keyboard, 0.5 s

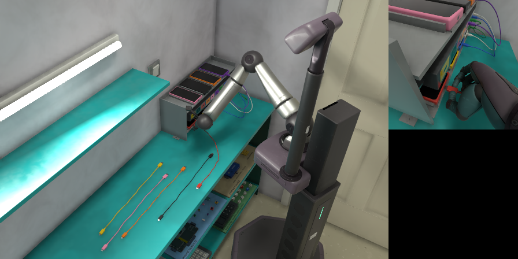R 25 1305 1581, -41 86 29, 53 -4 85, 2, tips 18 34 106, 18 58 108, 6 45 63, -10 43 56, -22 42 51. Base. Camera 2165, 1 64 77, 100 -1 0

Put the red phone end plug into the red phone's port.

> a4 w1 e1 x2 thumb 1 2 -1 index 1 -3 -2
